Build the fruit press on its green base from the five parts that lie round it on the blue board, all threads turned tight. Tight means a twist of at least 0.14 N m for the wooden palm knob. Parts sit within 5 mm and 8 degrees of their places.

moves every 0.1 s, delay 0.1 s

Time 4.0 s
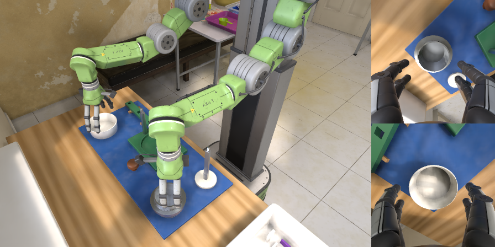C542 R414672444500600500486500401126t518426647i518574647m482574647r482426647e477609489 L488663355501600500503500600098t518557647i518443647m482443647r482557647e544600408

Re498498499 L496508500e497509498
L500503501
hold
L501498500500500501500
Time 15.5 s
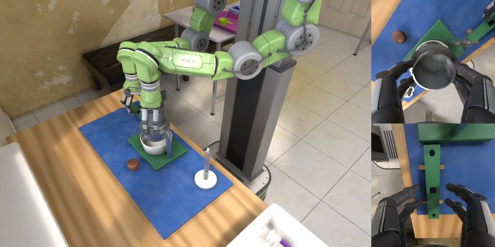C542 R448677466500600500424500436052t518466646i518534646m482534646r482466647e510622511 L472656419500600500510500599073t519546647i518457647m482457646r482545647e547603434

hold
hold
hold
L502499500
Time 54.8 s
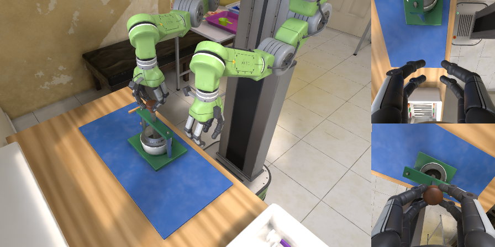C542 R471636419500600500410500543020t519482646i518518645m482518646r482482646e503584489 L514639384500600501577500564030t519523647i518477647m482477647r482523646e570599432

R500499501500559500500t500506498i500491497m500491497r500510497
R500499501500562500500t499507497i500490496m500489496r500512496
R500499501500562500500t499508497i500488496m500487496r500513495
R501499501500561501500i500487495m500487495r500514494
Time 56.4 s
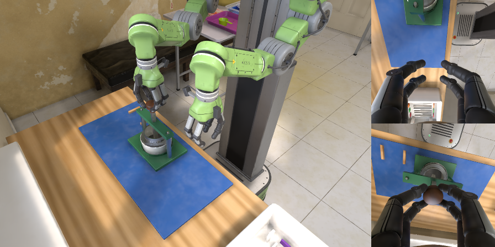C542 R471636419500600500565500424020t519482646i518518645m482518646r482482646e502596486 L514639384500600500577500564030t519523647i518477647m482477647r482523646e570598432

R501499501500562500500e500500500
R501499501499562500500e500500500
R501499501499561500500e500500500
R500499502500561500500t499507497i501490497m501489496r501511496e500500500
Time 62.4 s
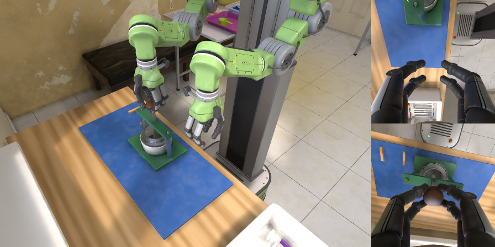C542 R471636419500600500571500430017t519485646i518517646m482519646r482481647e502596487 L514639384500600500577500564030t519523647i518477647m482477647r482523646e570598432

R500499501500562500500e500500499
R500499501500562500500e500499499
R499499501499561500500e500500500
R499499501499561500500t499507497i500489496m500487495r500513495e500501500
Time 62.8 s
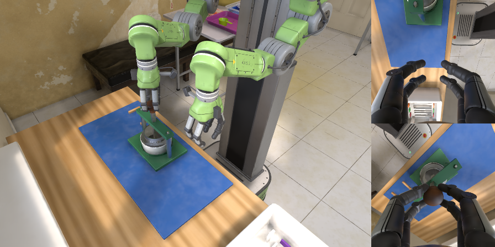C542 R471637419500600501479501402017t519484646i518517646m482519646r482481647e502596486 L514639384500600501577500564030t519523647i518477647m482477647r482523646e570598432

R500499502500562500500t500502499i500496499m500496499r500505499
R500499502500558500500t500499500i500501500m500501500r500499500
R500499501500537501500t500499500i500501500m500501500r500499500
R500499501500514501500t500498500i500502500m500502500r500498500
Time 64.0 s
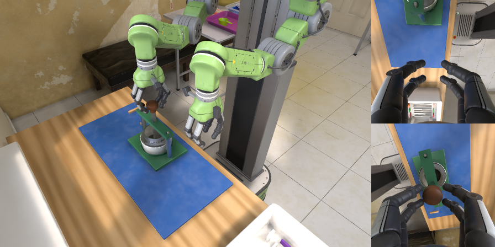C542 R471636419500600500418500442039t518472646i518527646m482527647r482472646e501598486 L514639384500600500577500564030t519523647i518477647m482477647r482523646e570598432

R501499501500440500500
R501500502500438499500
R500499501500438500500
R500500501500439500500
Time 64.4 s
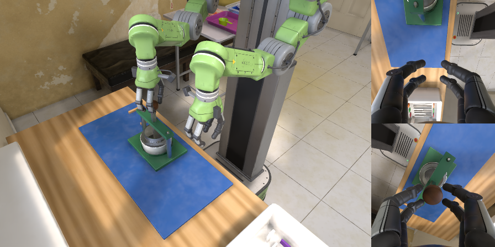C542 R471636419500600500481500402039t518472646i518527646m482527647r482472646e502595487 L514639384500600500577500564030t519523647i518477647m482477647r482523646e570598432

R501499501500439500500
R501499501500439500500
R501499501500439500500
R501500501500438500500e500497499
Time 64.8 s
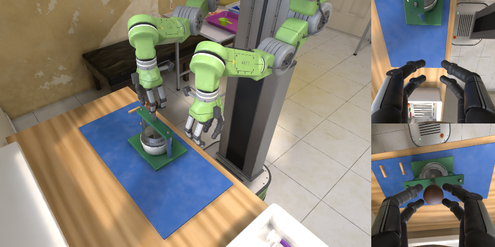C542 R471636419500600500572500431039t518472646i518527646m482527647r482472646e502590488 L514639384500600500577500564030t519523647i518477647m482477647r482523646e570598432

R501500501500438500500e500501499
R500500501500439500500e500500499
R500499501500439500500e500499499
R500499501500439500500e500500500
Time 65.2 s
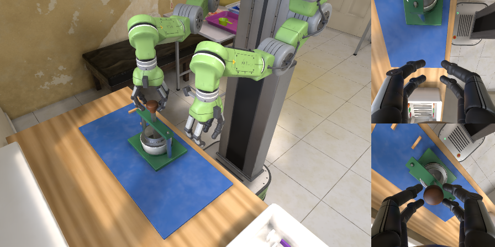C542 R471636419500600500599500514039t518472646i518527646m482527647r482472646e502590488 L514639384500600500577500564030t519523647i518477647m482477647r482523646e570599432

R501499501500438500500e500501500
R501499501500438500500e500500500
R501500501500439500500e500501500
R500499501499439500500e500500500
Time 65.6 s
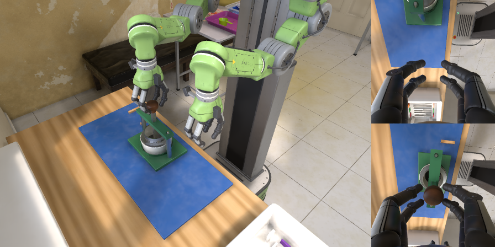C542 R471636419500600501560499580039t518472646i518527646m482527647r482472646e502590488 L514639384500600500577500564030t519523647i518477647m482477647r482523646e570599432

R500499501499439500500e500499500
R500499501500438500500e500500500
R501500501500438500500e500502499
R501500501500439500500t500505500i500495500m500494500r500505500e500501500
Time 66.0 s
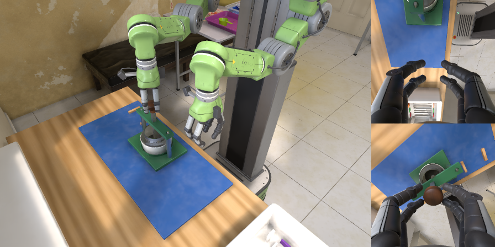C542 R471636419500600500475500597039t518472646i518527646m482527647r482472646e502589488 L514639384500600500577500564030t519523647i518477647m482477647r482523646e570599432

R500499501500439500500t500511500i500489500m500489500r500510500e500498500
R500499501500452500500t500512500i500489500m500489500r500511500
R501499501499475500500t500505500i500495500m500494500r500506500
Rm500497499r500501500
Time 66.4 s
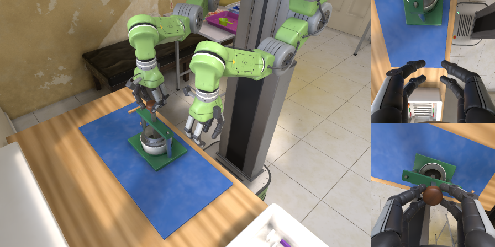C542 R471636419500600501412500547022t518481647i518519647m482520647r482479647e502589488 L514639384500600500577500564030t519523647i518477647m482477647r482523646e570598432

Rt500504498i500493497m500491496r500507497
R500500501t500509496i500487495m500485494r500513495
Rt500512496i500484494m500482493r500517494
R500499501500504500500t500511496
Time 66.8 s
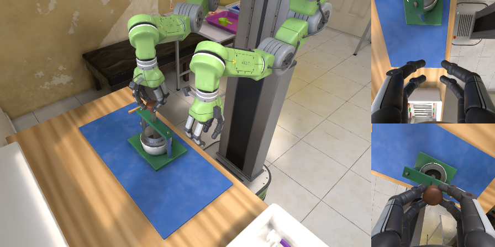C542 R471636419500600500409500542019t519482646i518517646m482519646r482480646e502589488 L514639384500600500577500564030t519523647i518477647m482477647r482523646e570598432

R501499501500523500500i500486495
R501499501500543500500
R500499501500554500500
R500499501500556500500
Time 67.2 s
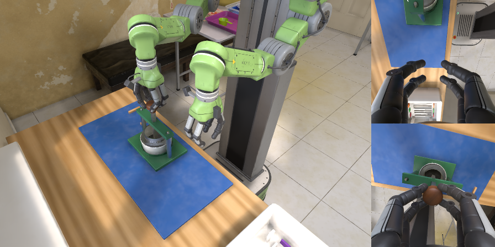C542 R471636419500600500434500575017t519483646i518516646m482518646r482481646e502592488 L514639384500600500577500564030t519523647i518477647m482477647r482523646e570598432

R500499501500556500500
R501499501500556500500
R500499501500556500500
R500499500500556500500e499504497
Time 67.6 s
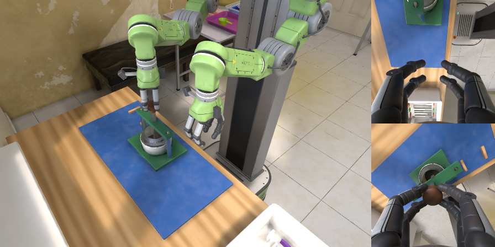C542 R471636419500600500510500600017t519483646i518516646m482518646r482481646e502596487 L514639384500600500577500564030t519523647i518477647m482477647r482523646e570598432

R500499500500556500500e500499499
R501499501500555500500e500498499
R500500501500556500500e500500498
R500500501500557500500e500500498
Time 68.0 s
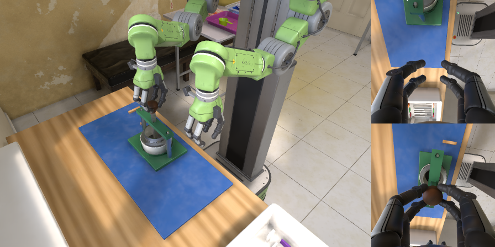C542 R471636419500600500572500569017t519483646i518516646m482518646r482481646e502596487 L514639384500600500577500564030t519523647i518477647m482477647r482523646e570598432

R500499501500556500500e500499499
R500499501500556500500e500499499
R500499501500556500500e500500498
R499499501500556500500e500500499
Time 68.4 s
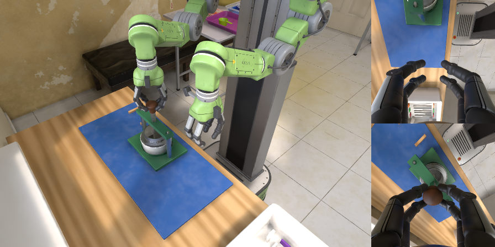C542 R471636419500600500600500494017t519483646i518516646m482518646r482481646e502596487 L514639384500600501577500564030t519523647i518477647m482477647r482523646e570598432

R499499501500556500500e500499499
R499499501500556500500e500499500
R500499501500556500500e500500500
R500499501500555500500e500500500
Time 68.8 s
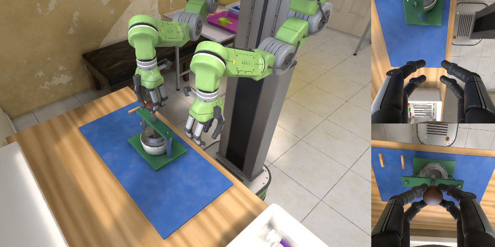C542 R471636419500600500564500423017t519483646i518517646m482518646r482481646e502596486 L514639384500600501577500564030t519523647i518477647m482477647r482523646e570598432

R499499502500546501500
R499499502500536501500e500501499
R500500501499530500500e500500500
R500500501499529500500
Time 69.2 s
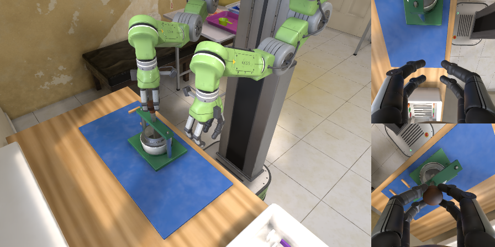C542 R471636419500600501502501400017t519483646i518516646m482518646r482481646e502596486 L514639384500600501577500564030t519523647i518477647m482477647r482523646e570598432

R500499502500529500500t499510496i501486495m501484494r501516494e500499500 Le500501500
R500499502500529500500i501486495m501483494r501515494
R500500501500530500500i501486495m501483494r501515494
R500500501500530500500i501487495m501483494r501515494
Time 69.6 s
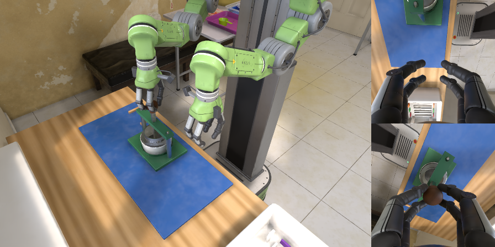C542 R471636419500600500461500408017t519483646i518516646m482518646r482481646e502596486 L514639384500600500577500564030t519523647i518477647m482477647r482523646e570598432

R500499501500530500500i501487495m501484494r501515494
R500500501500529500500i501487495m501484494r501515494
R500500501500530501500i501488495m501483494r501514495
R500499501500492500500i501489496m501483494r501513495
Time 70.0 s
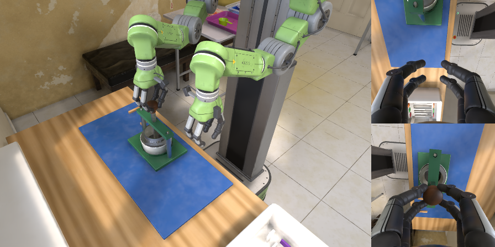C542 R471636419500600500423500436017t519482646i518515645m482518646r482482645e501599485 L514639384500600500577500564030t519523647i518477647m482477647r482523646e570598432

Ri501490496m501483494r501515495
Ri501490496m501483494r501516495
Rt499508497i502489496m502483494r502516495
Ri502489496m502483494r502516495
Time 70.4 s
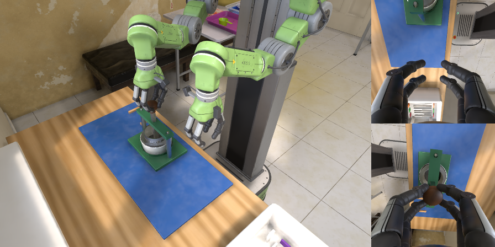C542 R471636419500600500432500427014t519485645i518515645m482518647r482480646e501599485 L514639384500600500577500564030t519523647i518477647m482477647r482523646e570598432

Ri502489496m502483494r502516494
R501500501500504500500i502489496m502483494r502516494
R501500501500514500500i502489496m502483493r502516494e500499500
R500500501499519500500i502489496m502483493r502516494
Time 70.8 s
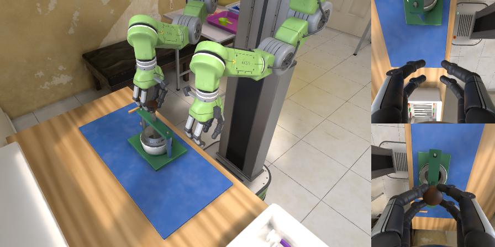C542 R471636419500600501428501430014t519484646i518515645m482518647r482480646e501599485 L514639384500600500577500564030t519523647i518477647m482477647r482523646e570598432

R500500502499512500500i502490496m502483493r502516494
Ri502491496m502483493r502516494
R500500501500502500500i502491496m502483493r502515494
Ri502491496m502483493r502515494
Ri502491497m502483494r502515495
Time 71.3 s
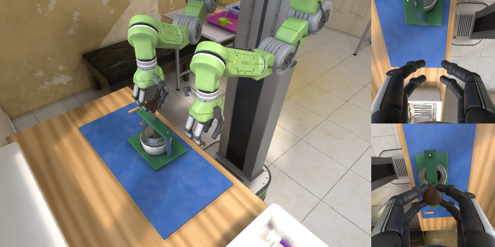C542 R471636419500600500419500441014t519484646i518514645m482518646r482481645e501599486 L514639384500600501577500564030t519523647i518477647m482477647r482523646e570598432

R500499502500498500500i502491497m502483494r502515495
R500499502500491500500i502491497m502483494r502515495
R500500501500484500500t499505498i501494498m501489497r501509497
R500500502500479500500t500501500i500499500m500498500r500502500
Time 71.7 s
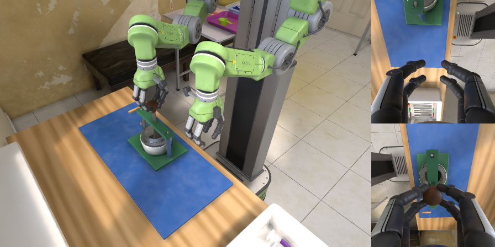C542 R471636419500600500425500434014t519484646i518515646m482518646r482481646e501598486 L514639384500600501577500564030t519523647i518477647m482477647r482523646e570598432

R500500502500480500500t500499500i500500499m500501500r500500499
R500500501500488500500t500498500i500501500m500502500r500499500
Rt499497500i500501500m500502500e501492503
Rt499497500i500502500m500503500r500499500
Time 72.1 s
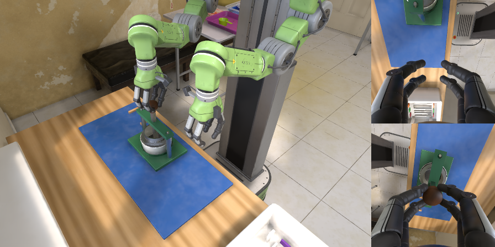C542 R471636419500600501442500418018t519482646i518516646m482521647r482478646e501597486 L514639384500600500577500564030t519523647i518477647m482477647r482523646e570598432

Rt499491500i500510500m500508499r500493500e501495503
Rt500487500i500516500m500510499r500488500
Rm500507499
Rt500495500i500507500m500504500r500496500
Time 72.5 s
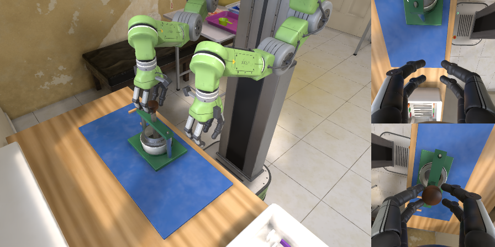C542 R471637419500600501442501418040t518471646i518527646m482528646r482470646e501596486 L514639384500600500577500564030t519523647i518477647m482477647r482523646e570598432

R500495502t500500501i500501501r500502501
R498487503m500500501
R491482508r500502500
R478484518r500501500
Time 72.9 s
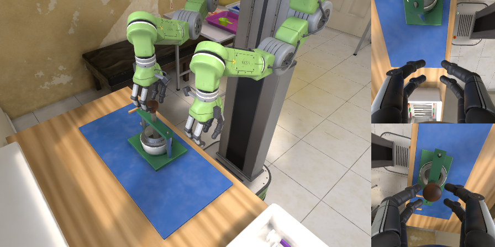C542 R469632420500600500442500419045t519470647i518531647m482530647r482470647e501593487 L514639384500600501577500564030t519523647i518477647m482477647r482523646e570598432

R468489527
R463495531
R462498531
R462500530500500500500
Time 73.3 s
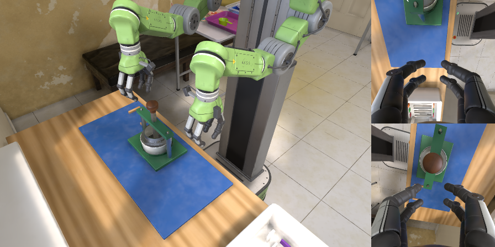C542 R457630430501600500442500419045t519470647i518530647m482530647r482470647e498591490 L514639384500600501577500564030t519523647i518477647m482477647r482523646e570598432

R464500529
R466500527500500501500
R471499523
R479499517
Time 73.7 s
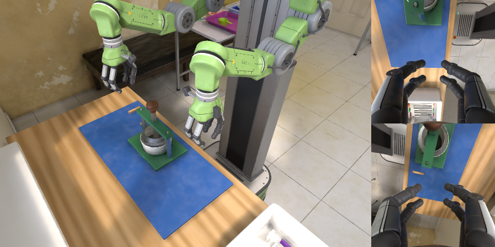C542 R441630442501600499442500419045t519470647i518530647m482530647r482470647e494591494 L514639384500600500577500564030t519523647i518477647m482477647r482523646e570598432

R488499512
R495500506
hold
hold
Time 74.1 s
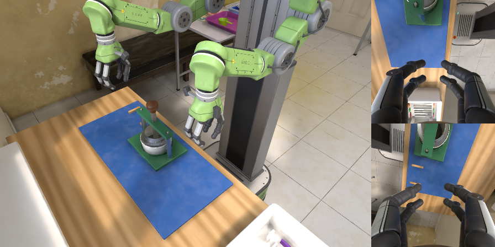C542 R436630446500600500442500419045t519470647i518530647m482530647r482470647e491590495 L514639384500600500577500564030t519523647i518477647m482477647r482523646e570598432

hold
hold
hold
hold
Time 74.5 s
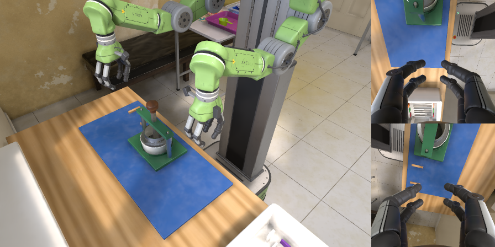C542 R436630446500600500442500419045t519470647i518530647m482530647r482470647e492590495 L514639384500600500577500564030t519523647i518477647m482477647r482523646e570598432

hold
hold
hold
hold
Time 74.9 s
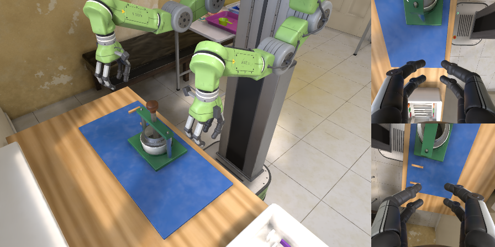C542 R436630446500600500442500419045t519470647i518530647m482530647r482470647e492590495 L514639384500600500577500564030t519523647i518477647m482477647r482523646e570598432

hold
hold
hold
hold
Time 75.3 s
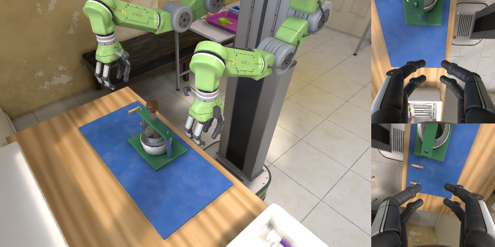C542 R436630446500600500442500419045t519470647i518530647m482530647r482470647e492590495 L514639384500600500577500564030t519523647i518477647m482477647r482523646e570598432

done
